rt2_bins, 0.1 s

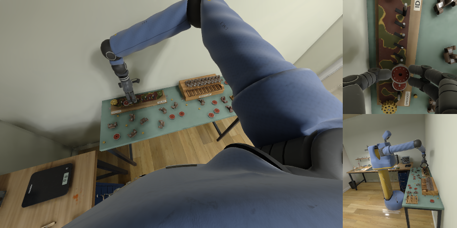R 742 99 880, 0 0 -100, -100 0 0, 36, tips 0 -30 158, 15 28 160, -15 29 159. Base. Head -16 57. Camera 125 -22 1530, 52 -15 -84, -27 -96 0

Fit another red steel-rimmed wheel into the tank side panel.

0 127 128 126 128 128 128 220 128 128 128 128 128 128 128 128 128 128 128 128 128 128
